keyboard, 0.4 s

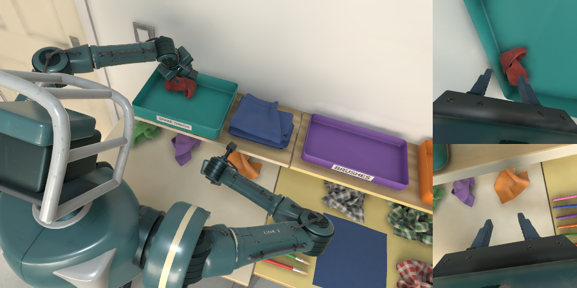R 81 917 568, 14 86 49, 96 0 -28, 55. L -70 737 868, 20 84 51, -71 48 -51, 56. Base. Camera 1167, 5 80 60, 100 -7 0

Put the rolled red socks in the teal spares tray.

L> d6 f2 w3 i3 e13 j7 x3
